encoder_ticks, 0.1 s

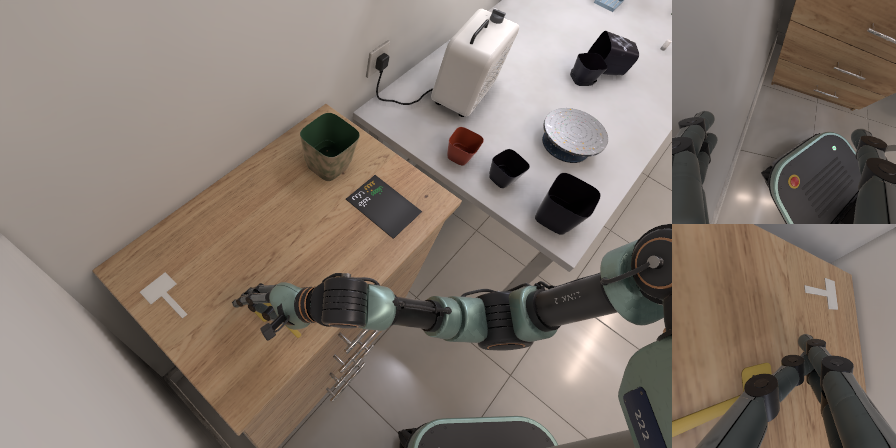R joints 16 7 100 -8 -71 43, 646 -326 890, 69 -23 -69, 47 -58 67, 0, tips 0 23 140, 12 22 157, -12 21 156. L joints -36 17 107 57 -45 40, 303 194 668, 44 -52 -73, -57 -79 22, 126, tips 0 75 145, 12 -74 147, -12 -74 147. Torso joints 691. Camera 552 -9 1717, -8 -52 -85, -100 4 6
2229,2124,3183,1958,1237,2533,0,0,23,140,12,22,157,-12,21,156,1636,2246,3262,2701,1540,2505,126,0,75,145,12,-74,147,-12,-74,147,691

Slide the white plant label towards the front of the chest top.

2326,2140,3049,1992,1293,2507,0,0,30,133,12,19,156,-12,18,157,1636,2246,3262,2702,1540,2504,126,0,75,145,12,-74,147,-12,-74,147,692
